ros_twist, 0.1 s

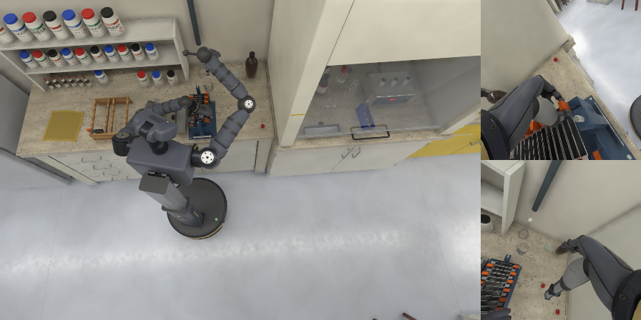R 599 -119 478, 0 0 -100, 100 0 0, 96, tips 15 -12 123, 21 106 124, 4 106 125, -13 107 122, -28 104 102. L 423 -102 164, 1 2 -100, -23 97 2, 8, tips 15 -29 124, 15 -60 126, 7 -44 65, -10 -42 58, -22 -41 52. Base. Camera -382 -475 1690, 35 7 -93, 18 -98 -1

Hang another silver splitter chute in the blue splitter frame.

right_twist: {linear: {x: 0.000, y: 0.000, z: 0.000}, angular: {x: 0.00, y: 0.00, z: 0.00}}
right_gripper: {position: 0.096}
right_thumb: {thumb_x: 0.000, thumb_y: 0.000, thumb_z: 0.000}
right_index: {index_x: 0.000, index_y: 0.000, index_z: 0.000}
right_middle: {middle_x: 0.000, middle_y: 0.000, middle_z: 0.000}
right_ring: {ring_x: 0.000, ring_y: 0.000, ring_z: 0.000}
right_little: {little_x: 0.000, little_y: 0.000, little_z: 0.000}
left_twist: {linear: {x: -0.002, y: 0.003, z: -0.006}, angular: {x: 0.00, y: 0.00, z: 0.00}}
left_gripper: {position: 0.000}
left_thumb: {thumb_x: 0.000, thumb_y: 0.000, thumb_z: 0.000}
left_index: {index_x: 0.000, index_y: 0.000, index_z: 0.000}
left_middle: {middle_x: 0.000, middle_y: 0.000, middle_z: 0.000}
left_ring: {ring_x: 0.000, ring_y: 0.000, ring_z: 0.000}
left_little: {little_x: 0.000, little_y: 0.000, little_z: 0.000}
cmd_vel: {linear: {x: 0.000, y: 0.000}, angular: {z: 0.00}}
